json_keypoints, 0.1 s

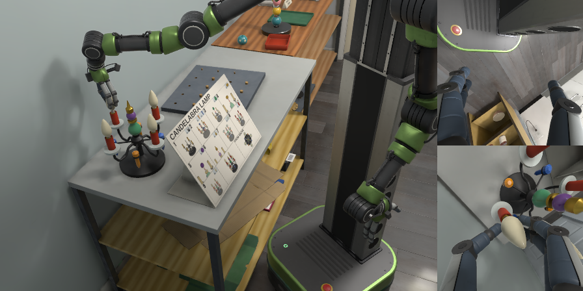R 653 -584 1020, -3 27 -96, -11 96 27, 26, tips 0 -21 145, 12 22 146, -12 22 146. L 20 222 665, -39 0 -92, -92 0 39, 126, tips 0 75 145, 12 -74 147, -12 -74 147. Base. Camera 943 753 1810, -38 -69 -62, -84 53 -7
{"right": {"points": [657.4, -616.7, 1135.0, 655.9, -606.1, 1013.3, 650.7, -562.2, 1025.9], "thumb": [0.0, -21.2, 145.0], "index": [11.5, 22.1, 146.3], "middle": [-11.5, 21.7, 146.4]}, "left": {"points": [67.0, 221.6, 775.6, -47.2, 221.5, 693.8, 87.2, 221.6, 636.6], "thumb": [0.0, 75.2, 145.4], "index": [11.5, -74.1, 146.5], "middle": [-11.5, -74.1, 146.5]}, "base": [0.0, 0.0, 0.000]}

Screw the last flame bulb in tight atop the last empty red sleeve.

{"right": {"points": [636.6, -612.0, 1132.0, 644.2, -596.9, 1012.1, 659.6, -570.7, 1020.5], "thumb": [0.0, -8.1, 141.0], "index": [11.5, 9.4, 142.4], "middle": [-11.5, 8.9, 142.4]}, "left": {"points": [67.3, 221.6, 775.6, -47.0, 221.5, 693.9, 87.4, 221.6, 636.6]}, "base": [0.2, 0.1, 0.000]}
